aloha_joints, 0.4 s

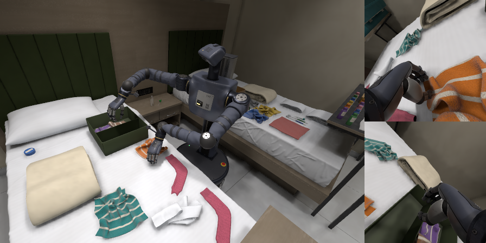R joints 90 83 -88 112 70 -55 32, 530 -399 793, 9 1 -100, 100 4 9, 32, tips 15 23 124, 21 70 126, 4 71 125, -12 71 121, -28 73 109. L joints 67 -3 -97 83 31 -91 103, 507 -108 594, 2 1 -100, -98 -22 -2, 32, tips 15 -23 124, 21 -70 125, 4 -70 125, -13 -71 122, -27 -73 109. Torso joints 465. Base. Camera 1055 478 1437, -68 -47 -56, -60 79 7
[1.173, -0.054, -1.686, 1.443, 0.533, -1.589, 1.802, 0.33, 0.015, -0.023, 0.124, 0.021, -0.070, 0.125, 0.004, -0.070, 0.125, -0.013, -0.071, 0.122, -0.027, -0.073, 0.109, 1.573, 1.456, -1.533, 1.952, 1.224, -0.955, 0.567, 0.34, 0.015, 0.023, 0.124, 0.021, 0.070, 0.126, 0.004, 0.071, 0.125, -0.012, 0.071, 0.121, -0.028, 0.073, 0.109, 0.465, 0.000, 0.000, 0.000]

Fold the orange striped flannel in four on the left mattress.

[1.167, -0.054, -1.684, 1.440, 0.527, -1.589, 1.799, 0.27, 0.015, -0.028, 0.124, 0.021, -0.066, 0.125, 0.004, -0.065, 0.125, -0.013, -0.066, 0.122, -0.027, -0.068, 0.109, 1.574, 1.454, -1.532, 1.950, 1.225, -0.956, 0.566, 0.34, 0.015, 0.023, 0.124, 0.021, 0.070, 0.125, 0.004, 0.071, 0.125, -0.012, 0.071, 0.121, -0.028, 0.073, 0.109, 0.464, 0.000, 0.000, 0.000]
